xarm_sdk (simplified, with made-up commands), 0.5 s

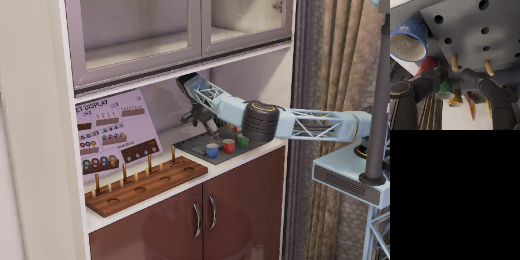R 669 291 85, -7 -42 -91, 96 -27 6, 20, tips 0 -23 176, 30 124 157, 0 21 178, -30 124 157. Camera -949 1700 970, 72 -58 -37, -63 -77 -1
arm.set_servo_cartesian([669.1, 291.3, 84.8, 176.4, 24.8, 72.7])
arm.set_gripper_position(112)
arm.move_thumb(0.0, -22.8, 175.9)
arm.move_index(30.3, 124.2, 156.9)
arm.move_middle(0.0, 20.6, 178.0)
arm.move_ring(-30.3, 124.5, 156.8)

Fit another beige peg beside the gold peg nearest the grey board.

arm.set_servo_cartesian([668.2, 288.2, 77.9, 176.3, 25.0, 72.7])
arm.move_thumb(0.0, -23.2, 176.1)
arm.move_middle(0.0, 21.4, 178.1)
arm.move_ring(-30.3, 124.5, 157.2)
